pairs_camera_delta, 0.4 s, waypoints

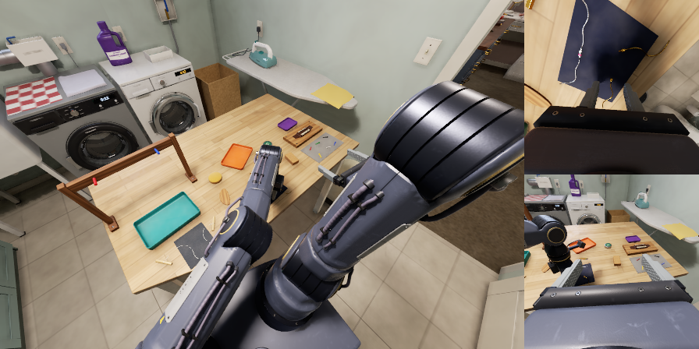R 240 -44 614, -44 -47 77, 86 -46 21, 110. L 24 86 807, -2 67 74, 94 27 -22, 45. Camera 716, 0 -63 -77

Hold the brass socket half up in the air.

R: position x=+0 y=+0 z=+0 rotation rx=+0.1 ry=+0.0 rz=+0.0 | L: position x=-1 y=+8 z=+5 rotation rx=+0.1 ry=+0.4 rz=+0.6 grip=-22
